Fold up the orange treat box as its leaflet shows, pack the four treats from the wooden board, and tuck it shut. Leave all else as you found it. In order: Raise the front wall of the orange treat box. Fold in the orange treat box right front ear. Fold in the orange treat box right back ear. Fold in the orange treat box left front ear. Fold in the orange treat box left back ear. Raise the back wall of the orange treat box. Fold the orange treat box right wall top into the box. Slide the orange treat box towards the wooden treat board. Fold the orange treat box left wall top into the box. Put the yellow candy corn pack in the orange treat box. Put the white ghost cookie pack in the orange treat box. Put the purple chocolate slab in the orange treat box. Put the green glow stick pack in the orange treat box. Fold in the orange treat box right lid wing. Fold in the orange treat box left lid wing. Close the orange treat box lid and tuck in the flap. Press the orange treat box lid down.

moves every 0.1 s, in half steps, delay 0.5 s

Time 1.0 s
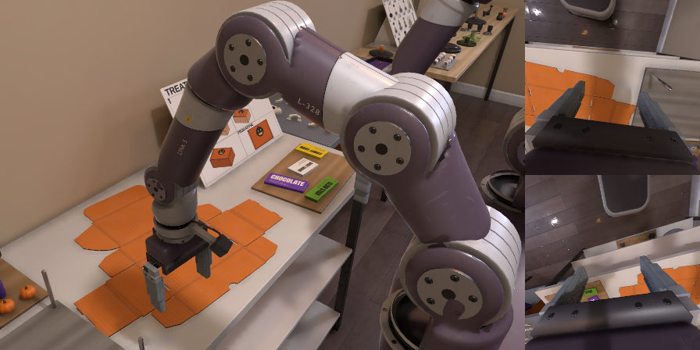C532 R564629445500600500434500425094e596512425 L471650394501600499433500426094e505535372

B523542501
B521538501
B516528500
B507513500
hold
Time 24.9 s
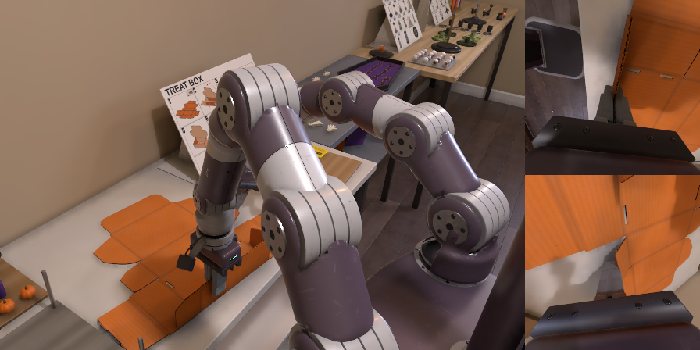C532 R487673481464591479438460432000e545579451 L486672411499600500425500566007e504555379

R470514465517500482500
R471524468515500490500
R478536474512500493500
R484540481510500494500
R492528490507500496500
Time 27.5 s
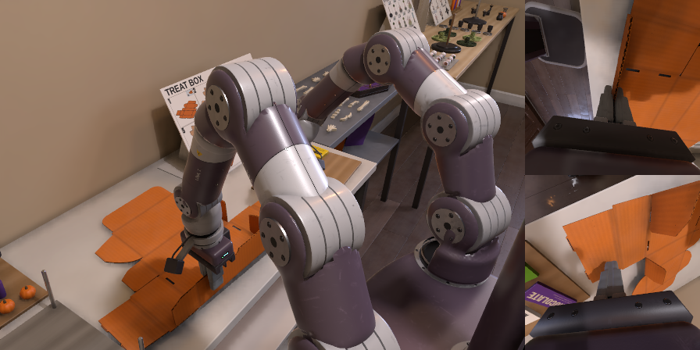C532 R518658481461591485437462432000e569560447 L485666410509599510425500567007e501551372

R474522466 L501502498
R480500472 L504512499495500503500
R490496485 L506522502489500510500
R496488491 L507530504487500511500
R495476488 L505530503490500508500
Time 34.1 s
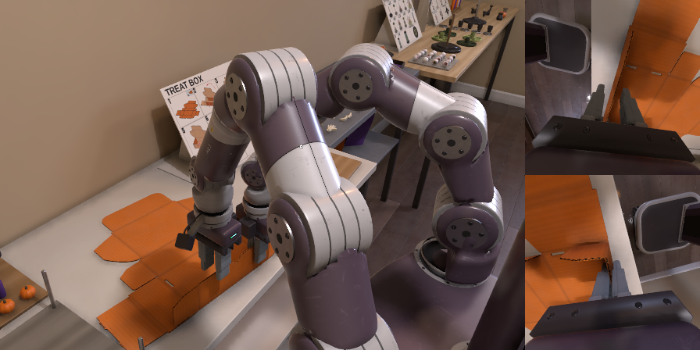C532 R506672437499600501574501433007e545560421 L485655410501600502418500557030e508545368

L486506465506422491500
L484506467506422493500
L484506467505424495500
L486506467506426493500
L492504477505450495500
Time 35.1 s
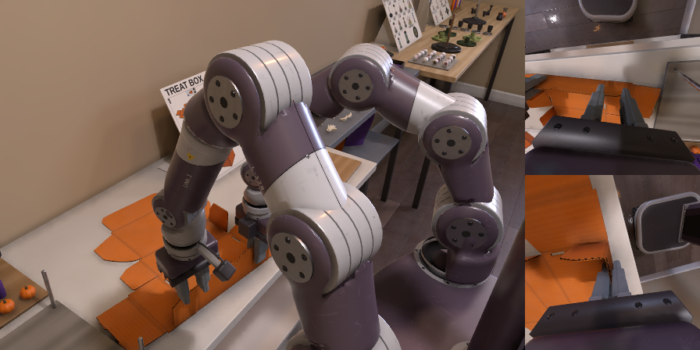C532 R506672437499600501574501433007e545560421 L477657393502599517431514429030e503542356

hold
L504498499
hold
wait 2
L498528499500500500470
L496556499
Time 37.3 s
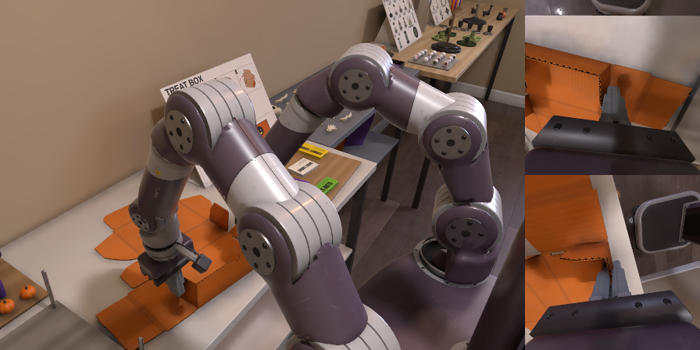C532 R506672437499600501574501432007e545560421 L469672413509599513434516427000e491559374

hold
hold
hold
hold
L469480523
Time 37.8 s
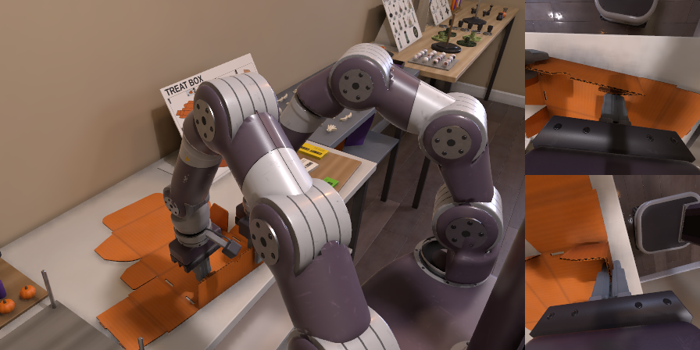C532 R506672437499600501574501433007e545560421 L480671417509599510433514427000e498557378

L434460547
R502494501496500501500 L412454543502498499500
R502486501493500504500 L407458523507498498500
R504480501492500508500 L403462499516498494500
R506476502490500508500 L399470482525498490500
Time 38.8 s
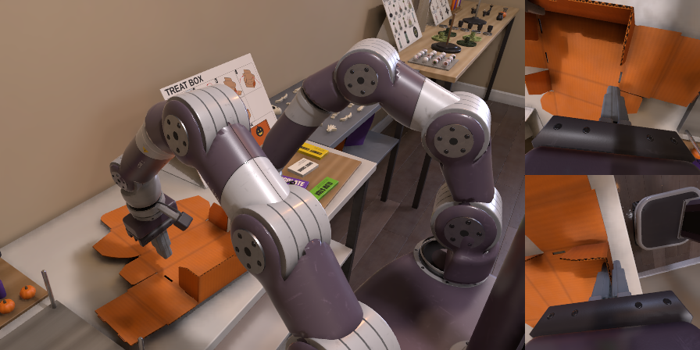C532 R506669437494600495575501433007e549557422 L453660424515597521435525428000e485563373

L498586514509500496500
L527560530503500497500
R502500499500500500500 L538522537501500498500
R501510496503500495500 L528502526
R500520494508500492500 L515498512500500500500
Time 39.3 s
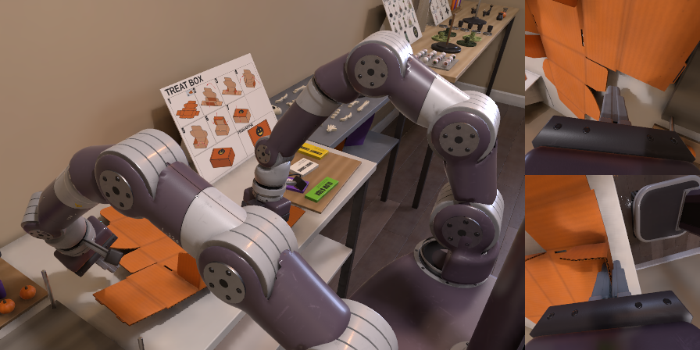C532 R507665438489599489574500433007e552555423 L431669418521587545441548435000e468577365

R496526493513500491500 L509498506
R493526494513498491500 L510498509498502499500
R495522495508498492500 L514492510490502506500
R499514496505498495500 L515484512480502513500
L522472520473502518500
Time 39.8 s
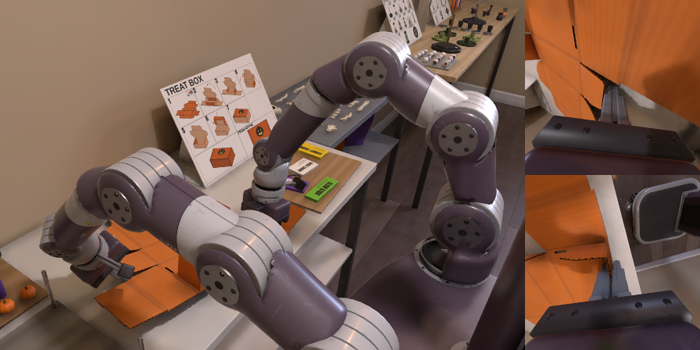C532 R507667438493599492574500433007e550556423 L437676424523586546442550436000e468582369

L530466528469502517500
L533470533469502517500
L532480535470502519500
L532492535473502518500
L534500536477500517500
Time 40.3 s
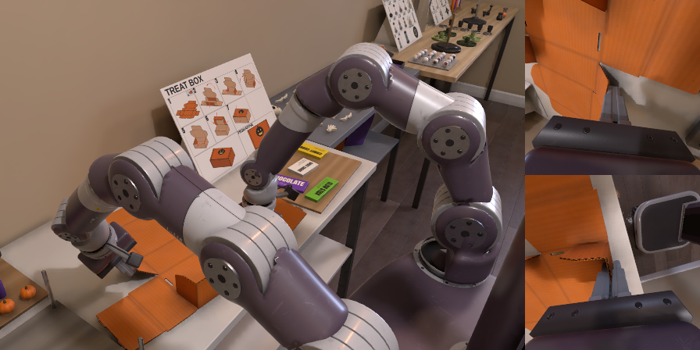C532 R506672437499600500573501432007e545560421 L439673427516592535437537431000e473577374

L535514534482500514500
L531526531486500513500
L524538525491500512500
L518540517495500511500
R501500498 L510526509
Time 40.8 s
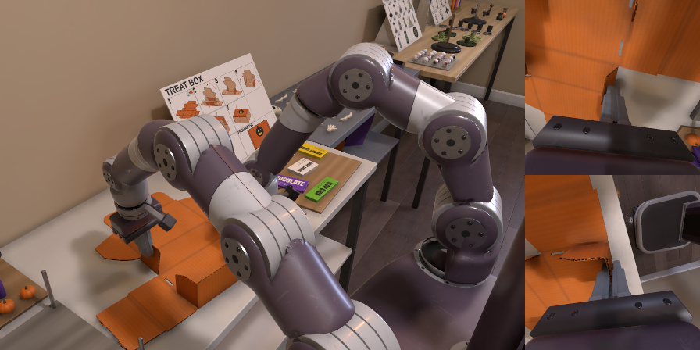C532 R506672437499600500574501432007e545560421 L447670436501600509433508426000e485576385

hold
hold
L502460499501506502500
L502424499503516503500
L502424499501540502500
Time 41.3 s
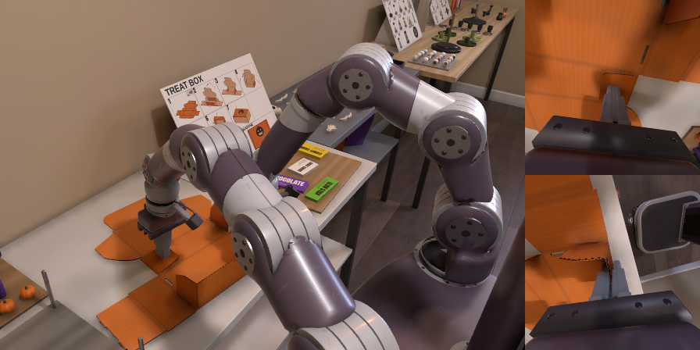C532 R506672437499600500574501432007e545560421 L453678442491600501433495426000e490583393

L501444498499566502500
L499454498499580504500
L499458496500582506500
L495464488497580505500
L489470480493580504500
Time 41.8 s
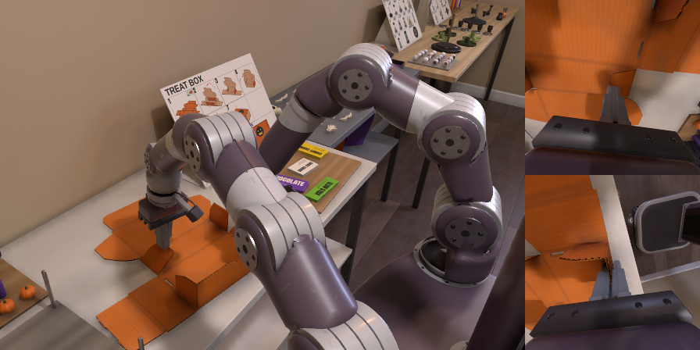C532 R506672437499600500574501433007e545560421 L453666442490599505418495442000e492575390

L484486473491580504500
L481500468491580504500
L480508466491580504500
L481510468491574502500
L489506479496548501500
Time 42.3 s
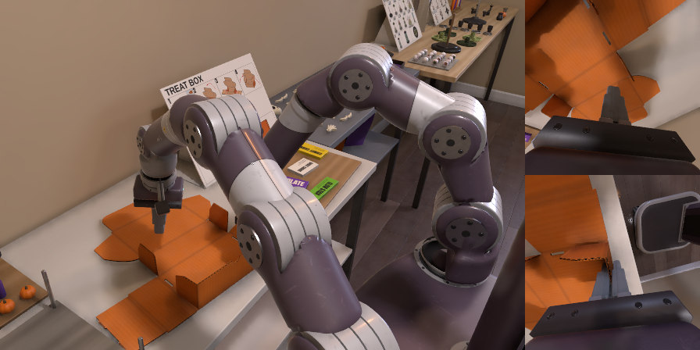C532 R506672437499600500574501433007e545560421 L451657440492599509402491515000e492568385

hold
L502498499499502502500
hold
hold
R502502499 L500498500500500500540
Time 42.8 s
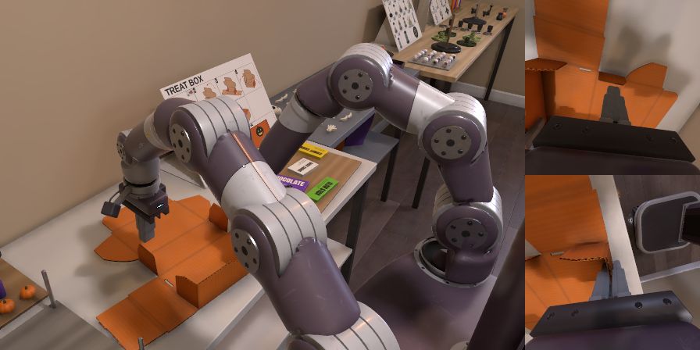C532 R506672437499600500574501433007e545560421 L446659432495600506427492567000e488568382

R502504499 L501498498500500500540
R502506499 L502498499500500500540
L502502499500500500540
R502508499 L502528501498500499531
L500556500497500497500
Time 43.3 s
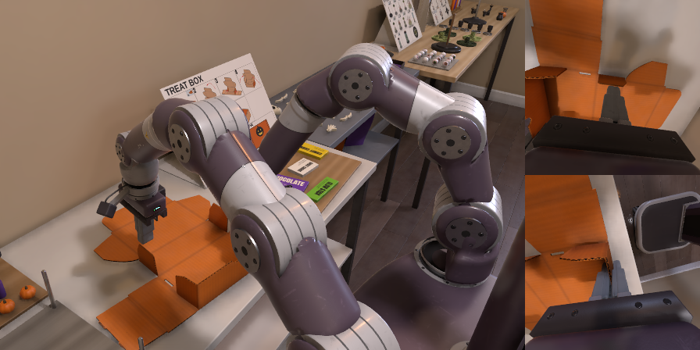C532 R506673437499600501574501433007e545560421 L447659433495600506427492568028e488568382

L500572500495500495500
L505568495493500494500
L519540484493500496500
L532508473497500497500
L532484471
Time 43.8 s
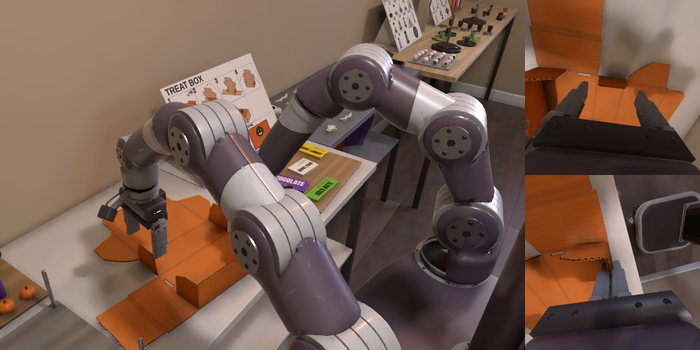C532 R506673437499600501574501433007e545560421 L447665433496600505427494568084e487572384

L527472474497498497500
L525468477495498495500
L527470474494500492500
L530474471492500492500
L532478471492500492500
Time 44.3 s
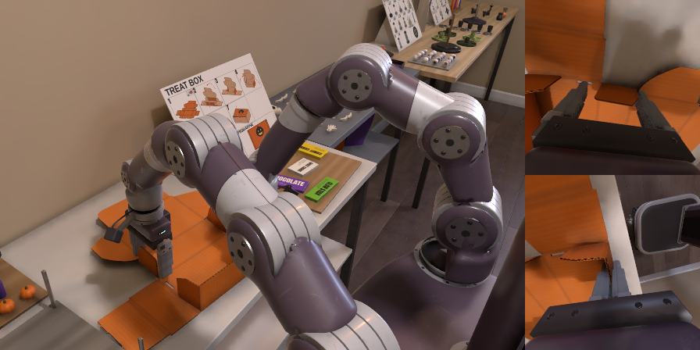C532 R506673437500600500576500435007e545560421 L451672429498600502427498568085e487574385

L533482469494500492500
L531486469494500492500
L522494479
L511500488
L506502493497498495500
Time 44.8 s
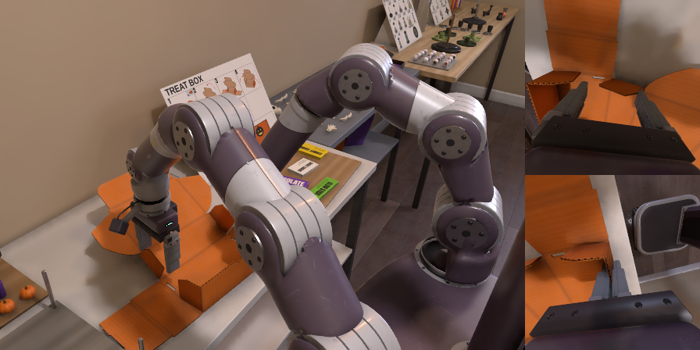C532 R506673437500600500576500435007e545560421 L457663424501600499427501568085e490565381

hold
hold
L507498489497496495476
L510494486497490495500
L515496481495492495500
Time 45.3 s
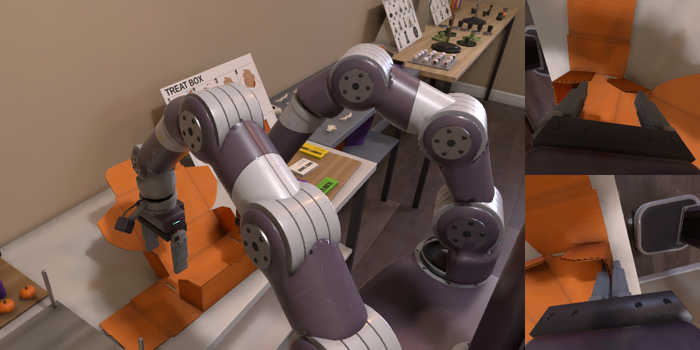C532 R506673437500600500576500435007e545560421 L460661421503600498426504568084e492562379

L522500481495498495500
L524506479495500495500
L526508480495500497500
L526510480495500497500
L524512481499500498500
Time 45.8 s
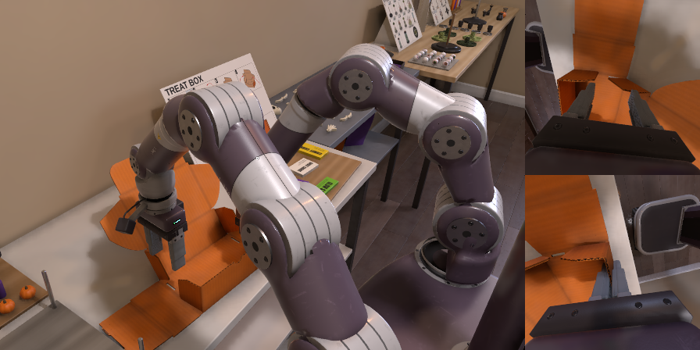C532 R506673437500600500576500435007e545560421 L462660419506600496423507564061e492561378

L519516484505500505500
L513518489511500513500
L508516494508500510500
hold
hold
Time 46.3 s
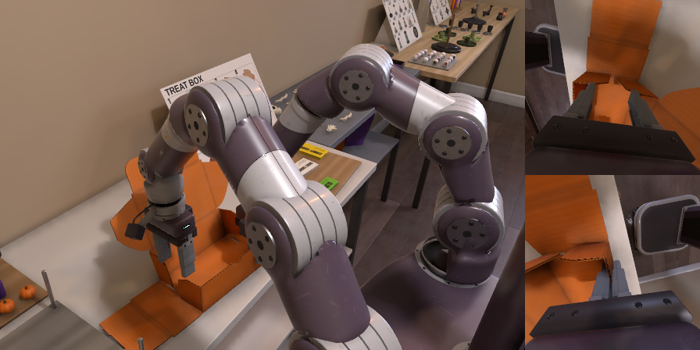C532 R506673437500600500576500435007e545560421 L467662414506600495423507564060e495558377

R498508499500504500517 L501510498496500493500
R498506499500500500500 L502512499492500490500
hold
R498494501 L500514500497500495500
R500450500
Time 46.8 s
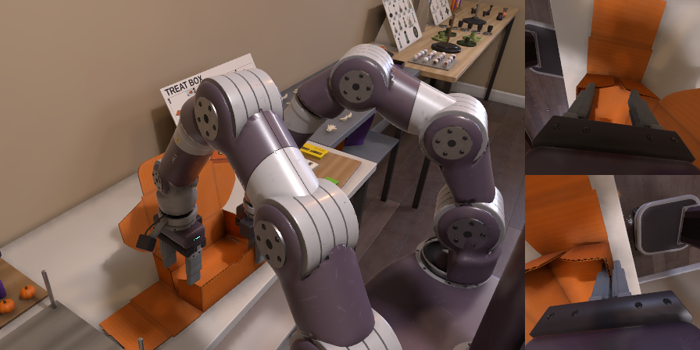C532 R506673437500600500576500435007e545560421 L468663414499600500423499564060e497556375

R501406504500504500500
R510398523493516502500
R525416546486532505500
R536448567478552507500
R543474582471570507500
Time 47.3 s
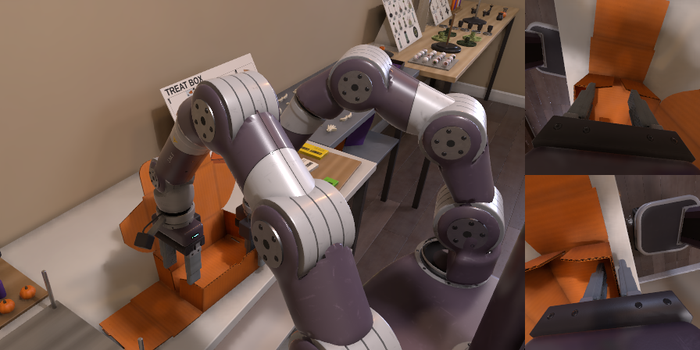C532 R506669437500600500576500435024e546558420 L469663414502600497423503564059e497557376

R547488589467576508500
R545490588469576508500
R541498589471576509500
R536510590469576508500
R526526590469576508500
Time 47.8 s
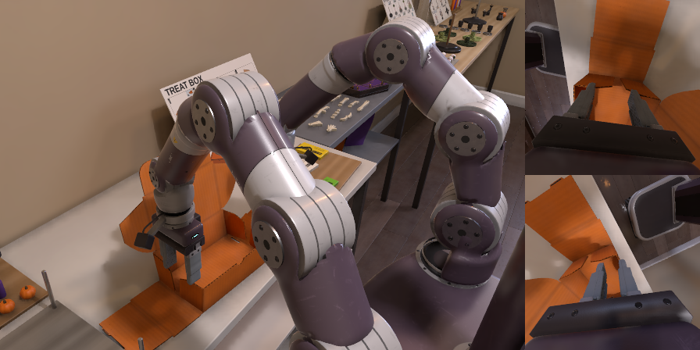C532 R514651450492599487547492412024e560549426 L469663414502600497423503564060e497557376

R518542588471576509500
R513550586471576509500
R510548579473572509500
R506530549484546506500
R502510517
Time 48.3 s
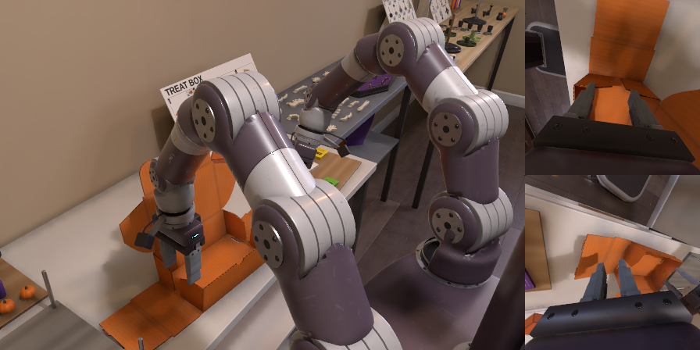C532 R524652474467590472482465408024e569556445 L469663414502600497423503564060e497557376

hold
hold
R497500497500500500500
R497504497500500500476
R495526497 L499514498498500493500
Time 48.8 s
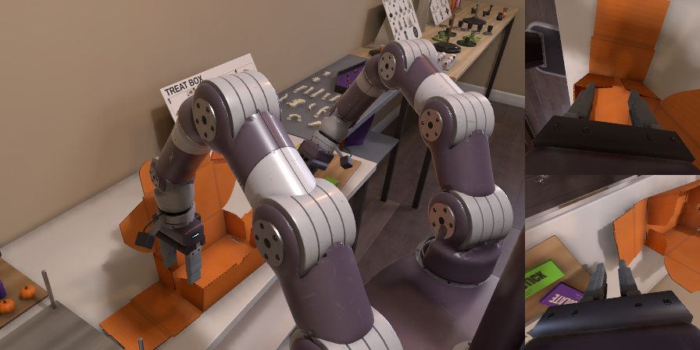C532 R528661490448582476446447435024e574566458 L469663414502600497423503564060e497557376

R493548494 L499516498496500493500
R492560492
R490556491 L498516499497500495500
R481526478
R471490468502500499500
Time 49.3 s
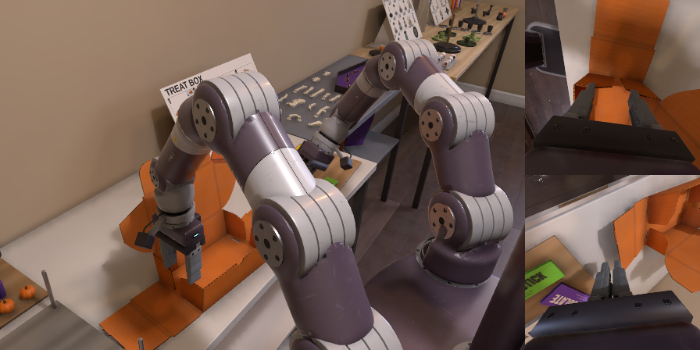C532 R527663490448582476446447435000e574567458 L469663414503600497423504564060e496557376

R472462466508500494500 L497516497499502496500
R476446473511500488500
R476442475514500485500
R473444470517498484500
R468448465515498481500
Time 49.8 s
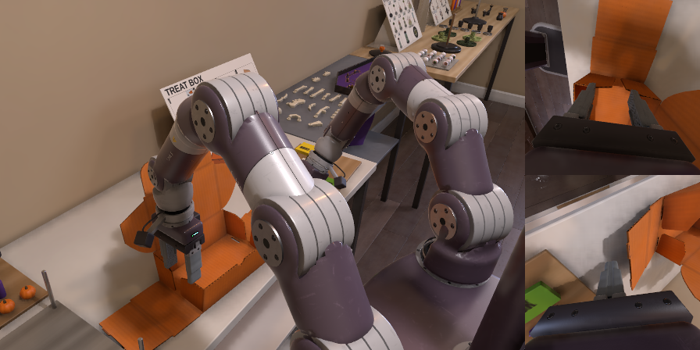C532 R523672485448582476446447435000e570572459 L469663414504600495423506563059e496558377

R465452460513498481500
R464460457512496478500 L498516499
R460466454512496478500
R459472452512498478500
R457478451514498479500
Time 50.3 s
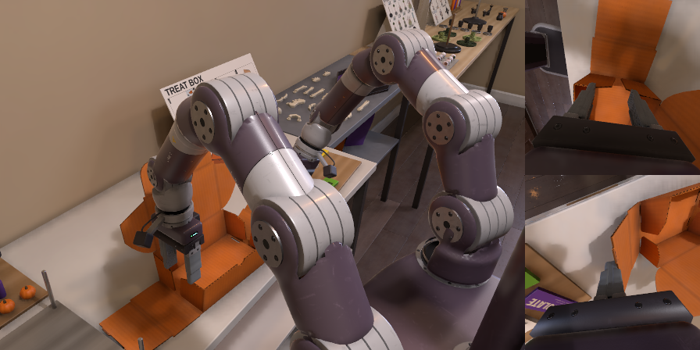C532 R517658477460591488440464428000e566557444 L469663413504600495423506564059e496558377

R455486449509498482500
R459492452505500487500
R473496468
hold
hold
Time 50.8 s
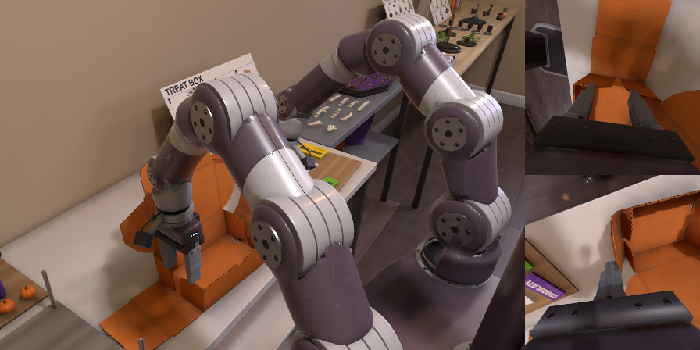C532 R507649464479598499437486424000e559550430 L469663414504600495423506564059e496558377

R499502502
hold
hold
R496502501
hold
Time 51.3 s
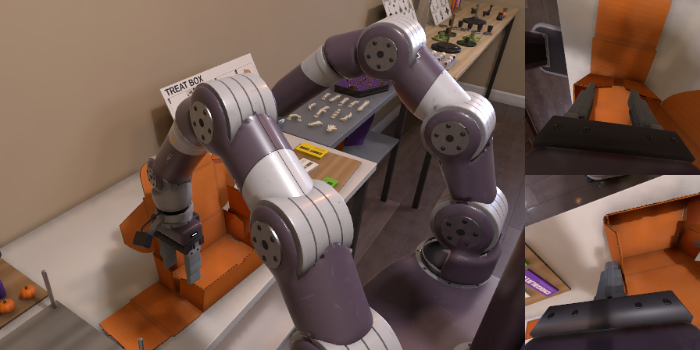C532 R501648458485599502436491424000e555550426 L469663413504600495423506564059e496558377

R496502501
hold
hold
hold
R497518495495500495540
R495536488492498490540
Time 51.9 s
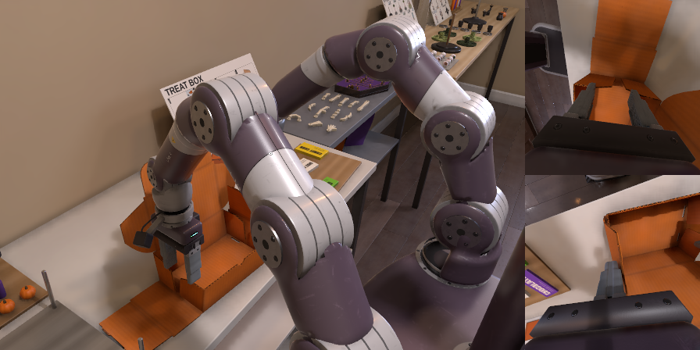C532 R501648458485599501436491424000e555550426 L469663414504600495423506564059e496558377

R488544482496498493540
R483542479499500498514
R484542481
R490544485
R492546490502500499500
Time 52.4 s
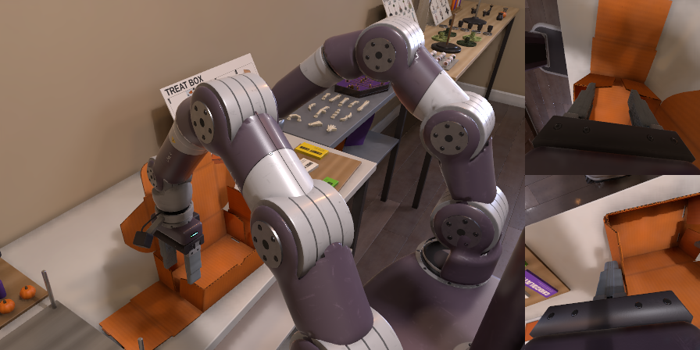C532 R500652457488599499436491423040e552552428 L469663413504600495423506564059e496558377

R495548495503500497500
R498550499503500495500
R501550502505498495500
R506546508507498496500
R509540513508500494500
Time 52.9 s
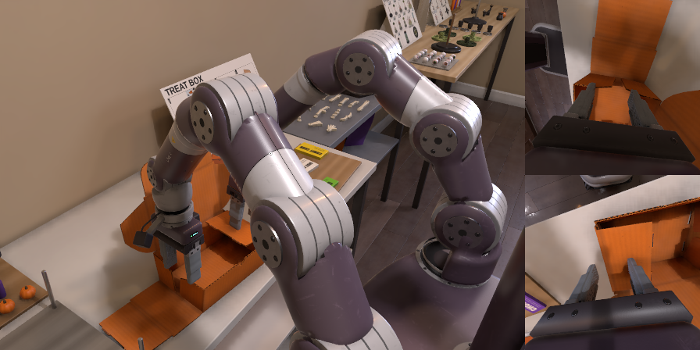C532 R498662453489599498436492424053e546558428 L469663413504600495423506564059e496558377

R506524510
R503510505
hold
hold
hold
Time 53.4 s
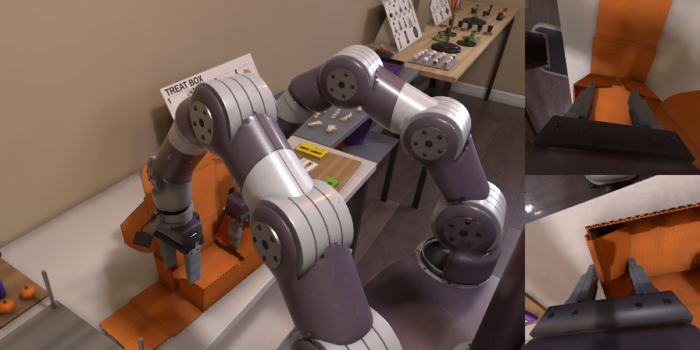C532 R498675454494600503436498423054e541565430 L469663413504600495423506564059e496558377

hold
R501502504502500499460
R504502507502500499460
R502500507500500500460
R501500502500500500490
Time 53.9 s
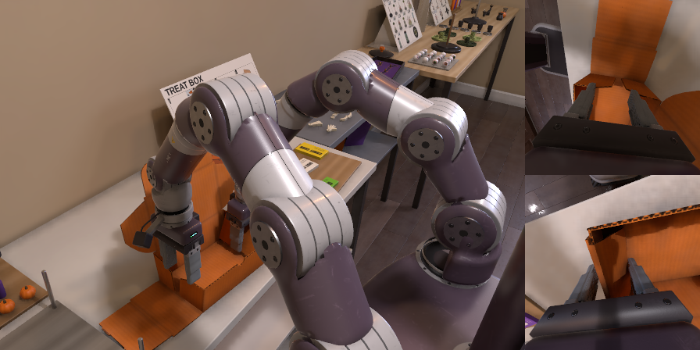C532 R499676454494600504436499423054e541566430 L469663413504600495423506564059e496558377

R498500499502500499491
R500500500502500499490
R500500500502500499490
R498500499502500499492
R498500499502500499492
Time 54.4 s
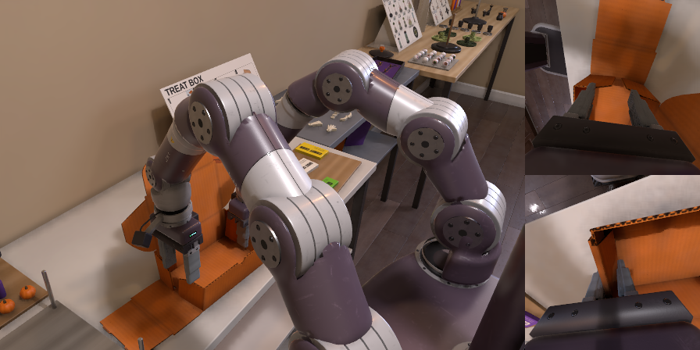C532 R499676455494600504436499423020e541566431 L468663414505600495423507564059e496558377

R498500499502500499493
hold
hold
R499506498501500498506
R499512498
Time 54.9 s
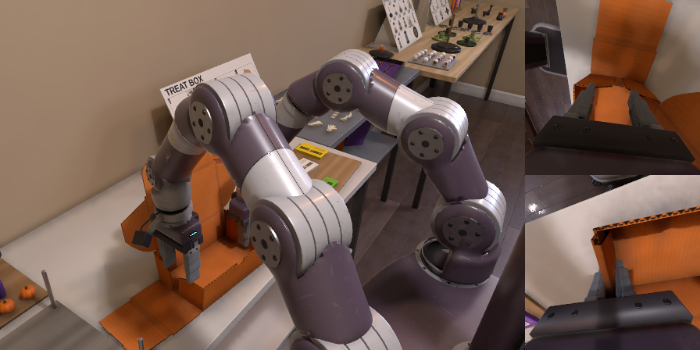C532 R499676455494600504436499423015e541566431 L468663414504600495423506564059e496558377

R498518499502500499506
R499524498
R499524498501500498506
R501520498
R499510498501498498506
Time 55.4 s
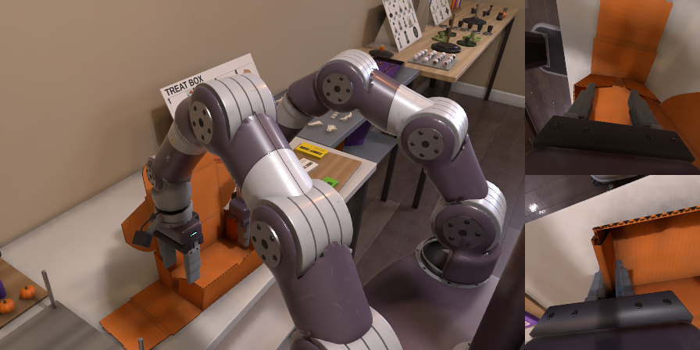C532 R499676455494600504436499423015e541566431 L469663414504600495423506564060e496558377

R499504498
R499502498
hold
hold
R499498498501500498510 L501520498499500496487
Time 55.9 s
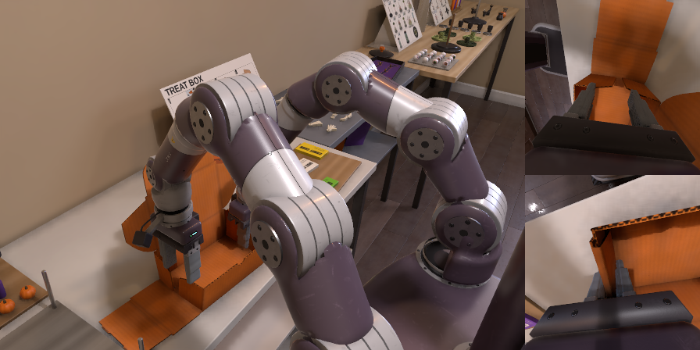C532 R499677455494600504436499423016e541566431 L469663414505600495423507564059e496558377

R501494498499502498506 L501522496498500493500
R499492502 L501524496
R501492502 L503518497499500498500
R501494502
hold
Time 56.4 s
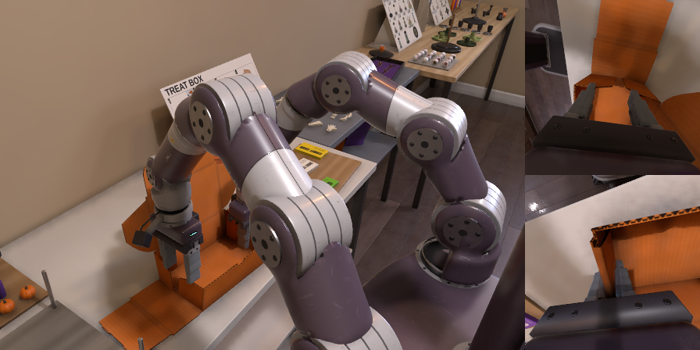C532 R499677455494600505436500423026e540566431 L469663414505600495423507564059e495558377

hold
hold
hold
hold
hold
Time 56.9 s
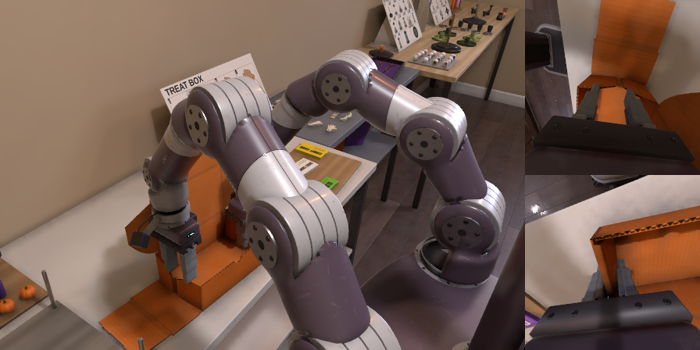C532 R499676455495600504435500424021e541566431 L468664414507600494423509564045e495559377

hold
R502498499
hold
R502498499
hold
hold
R500500500502500501479
hold
R500500500500500500500
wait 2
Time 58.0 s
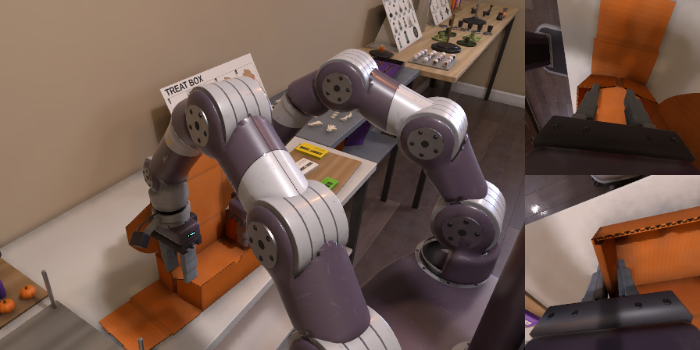C532 R500675455495600504435500424021e541565431 L468664414507600494424509564045e495559377

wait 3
R498500499
hold
hold
R498506499500500500506
R498512499
R498518499
R498524499
R498524499498500499506
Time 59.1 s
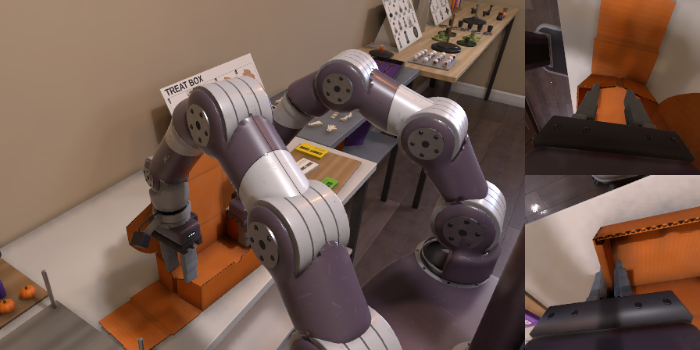C532 R500676455495600505435500424012e541565431 L468664414507600494423509564045e495559377

hold
R501510498
R501502498
R501500498
hold
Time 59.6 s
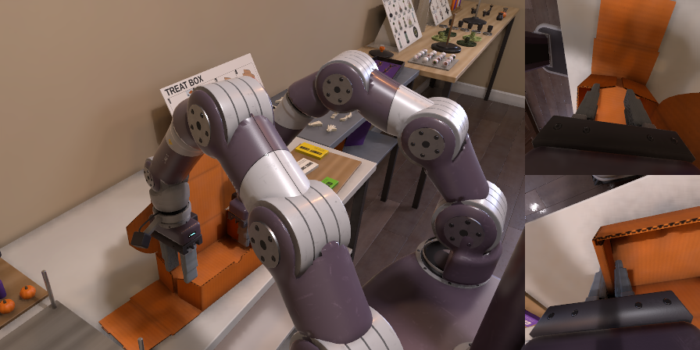C532 R499677456494600505436500423014e541566431 L468664414506600494423509564045e495559378

hold
R494498507511500507510
R488496515521500514509
R485494517526498517500
R483494516526498519500
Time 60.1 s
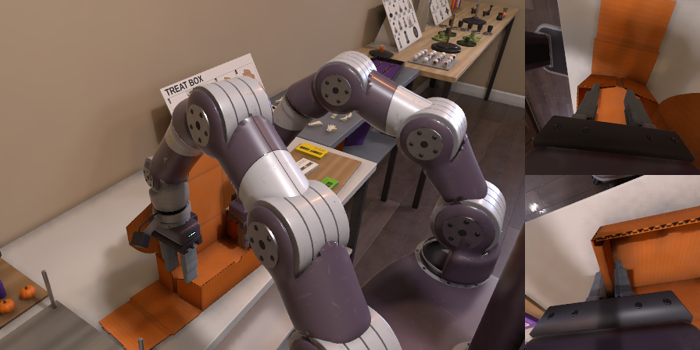C532 R499677456494600505436500424013e541566431 L468664414507600494423509564045e495559377

R483492516526498519500
R483492516526498519500
R483492516526498519500
R485494517526498519500
R491502510517498513500
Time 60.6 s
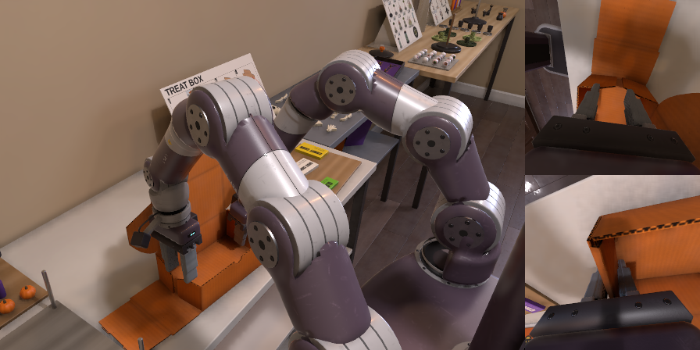C532 R497676459482596522436506424022e542565428 L468664414507600494423509564045e495559377

R499514504
R501520502
R503524503
R503522503
hold
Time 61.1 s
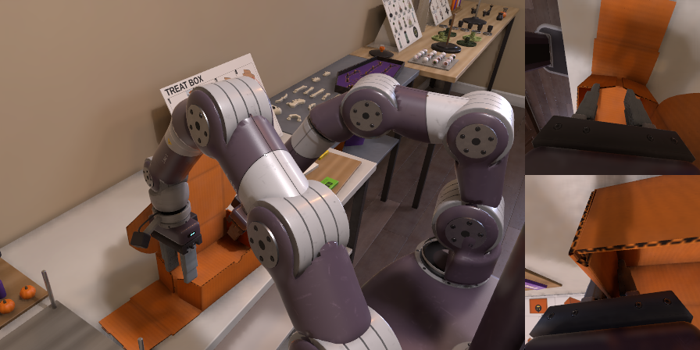C532 R493675463467585541436512424022e553574420 L468664414507600494424509564045e495559377

hold
hold
R503510505
R504502507
R504502507506500500500
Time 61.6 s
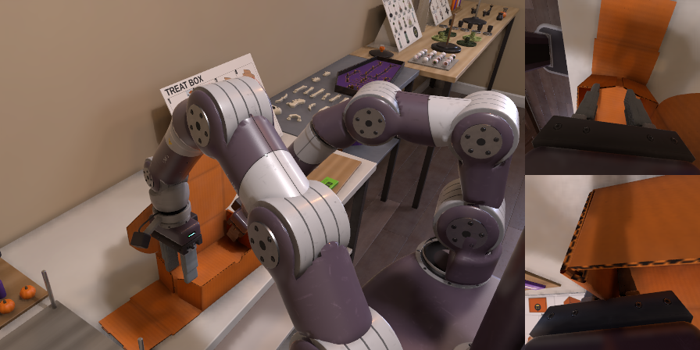C532 R493676463467585540436511424022e552575420 L468664414507600494424509564045e495559378

R506504510506500500500
R504510507 L502518499
R504514507
R504520507502500501500
R504524507
